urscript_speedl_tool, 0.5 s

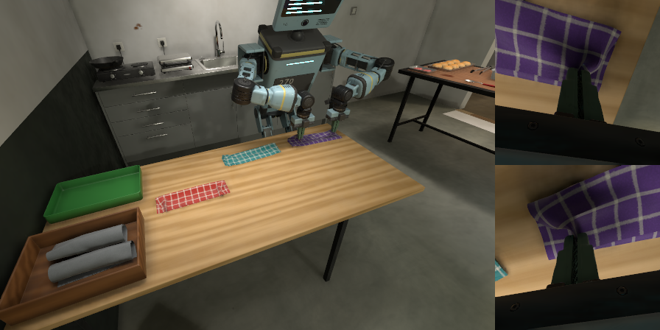R 259 635 1119, -2 100 5, 96 0 29, 3. L 457 634 1181, -3 100 6, 95 1 30, 3. Base. Camera 681, -2 59 81, 100 4 0

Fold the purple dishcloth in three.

speedl(in_tool([-0.034, 0.001, 0.031, 0.00, 0.00, 0.00]), a=5) # right
rq_move(242) # right
speedl(in_tool([-0.038, 0.002, 0.032, 0.00, 0.00, 0.00]), a=5) # left
rq_move(242) # left
set_base([0.000, 0.000, 0.000])
